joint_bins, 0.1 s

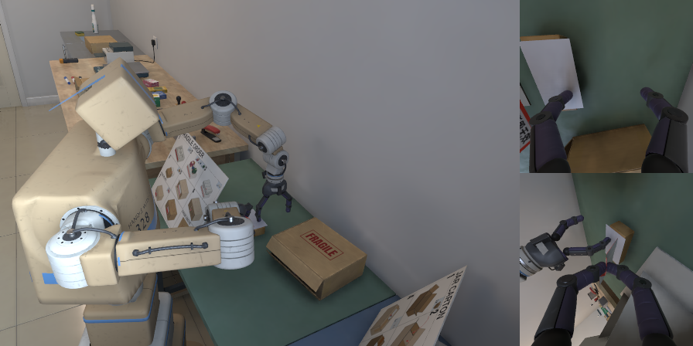R joints 95 -1 -111 103 -18 -34 -43, 379 170 927, 38 75 -54, -59 -26 -77, 0, tips 0 -6 145, 0 5 146. L joints 108 21 -123 75 -67 19 -12, 489 265 868, 5 2 -100, 92 39 5, 104, tips 0 60 146, 0 -60 146. Torso joints 454. Base. Camera 302 -856 1684, 10 86 -50, 100 -8 5

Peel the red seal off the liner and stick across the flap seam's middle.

129 139 126 140 134 125 121 0 128 128 128 128 128 128 132 129 130 131 126 130 127 206 128 128 128 128 128 128 128 128 128 128
